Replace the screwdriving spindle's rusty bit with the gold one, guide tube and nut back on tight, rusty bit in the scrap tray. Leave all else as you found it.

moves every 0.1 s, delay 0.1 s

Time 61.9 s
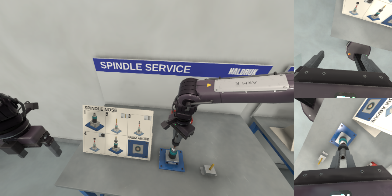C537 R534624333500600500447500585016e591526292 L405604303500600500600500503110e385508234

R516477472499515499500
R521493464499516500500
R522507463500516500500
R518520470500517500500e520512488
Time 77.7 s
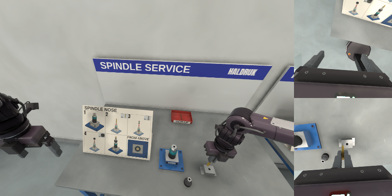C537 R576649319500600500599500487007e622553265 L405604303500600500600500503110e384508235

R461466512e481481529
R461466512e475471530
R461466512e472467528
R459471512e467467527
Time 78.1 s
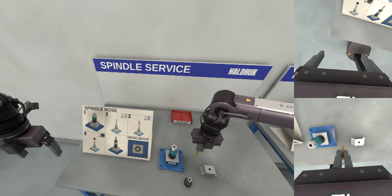C537 R559633324500600500599500487007e614544277 L405604303500600500600500503110e384508234

R456479513e464476528
R456488514e464488528
R459497513
R473506508
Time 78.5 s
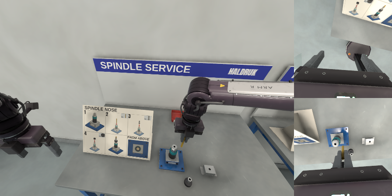C537 R540626331500600500599500487007e599534289 L405604303500600500600500503110e385508234

R488511503
R498507500
hold
hold
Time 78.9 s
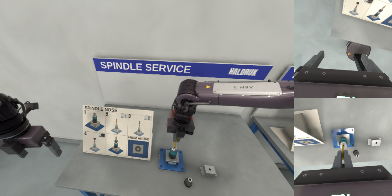C537 R534629333500600500599500487007e593535294 L405604303500600500600500503110e385508234

hold
R500500499
R500501499
R501502498
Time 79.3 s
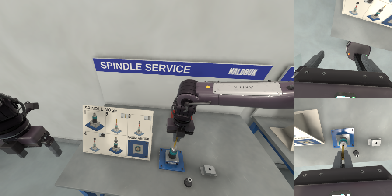C537 R534629333500600500599500487007e593535294 L405604303500600500600500503110e385508234

R502503498
R501504498
R501505499
R501505499
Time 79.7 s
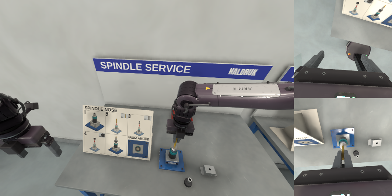C537 R534631333500600500599500487007e593536295 L405604303500600500600500503110e385508234

R500505499
R500505499
R500505499
R500504499
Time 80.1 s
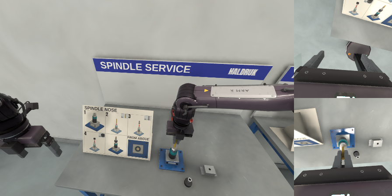C537 R534633333500600500599500487007e592537295 L405604303500600500600500503110e385508234

hold
hold
R501501499500500500525
hold
hold
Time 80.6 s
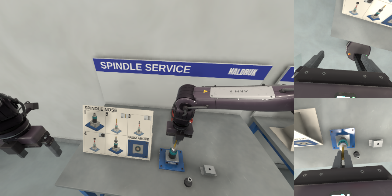C537 R534634333501600500599499487007e592537296 L405604303500600500600500503110e385508234

hold
hold
hold
hold
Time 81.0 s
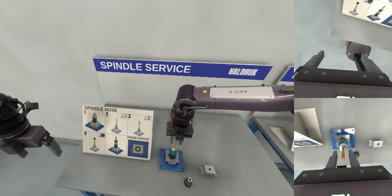C537 R534635333501600500599499487032e592538296 L405604303500600500600500503110e385508234

R500494499
R500487499
R501476497500499500500
R503465495500498500500e501476490
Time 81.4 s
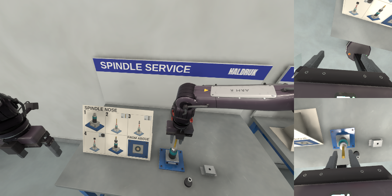C537 R534632333500600500599500487032e592536295 L405604303500600500600500503110e385508234

R509470486500494500500e507474484
R517485472500488500500e518487481
R520499466500484500500e523498481
R519506470500483500500
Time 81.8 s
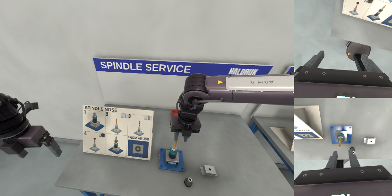C537 R538621326500600500600500497032e598528288 L405604303500600500600500503110e385508234

R514512477500483500500
R509517484500483500500
R507521488499483500500
R506522490499483500500
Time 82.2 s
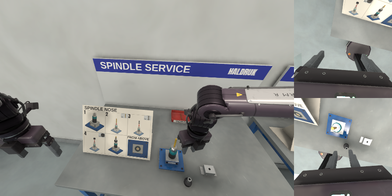C537 R544626316500600501597500524032e604531283 L405604303500600500600500503110e384508235

R505522490500483500500
R505523490500483500500
R506522491500483500500
R506522491501483500500e504515502
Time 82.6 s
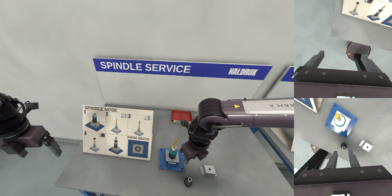C537 R546636312500600500587500549032e606535283 L405604303500600500600500503110e385508234

R505523490501483500500e506520501
R505523490500483500500e507521500
R506522490500483500500e505521500
R506522491500483500500e507521498
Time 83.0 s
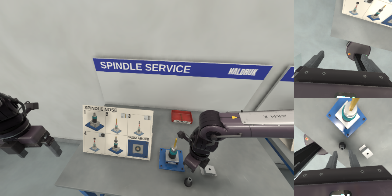C537 R548646308500600500571500570032e608543283 L405604303500600500600500503110e385508234

R505523491500484500500e506520498
R504524492500486500500e505520498
R503521494500490500500e501517501
R502518496500495500500
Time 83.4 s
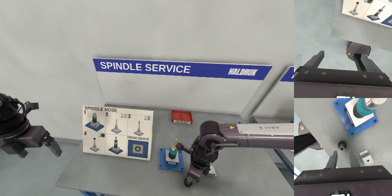C537 R550657305500600500552500586032e611552283 L405604303500600500600500503110e384508234

R500511499
R500504499
hold
hold
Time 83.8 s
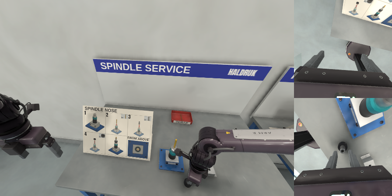C537 R551664304500600500548500588032e610556283 L405605303500600500600500503110e384508235

R500500499
R501504498
R501510498
R501517498
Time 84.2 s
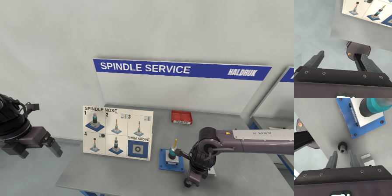C537 R551665304500600500548500588032e610557283 L405605303500600500600500503110e384508235

R500521498
R500517499
R500511499
R500505499
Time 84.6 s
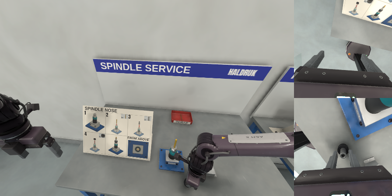C537 R551673303501600499548500588032e609561285 L405605303500600500600500503110e384508235

hold
hold
R501499499501500500468
hold
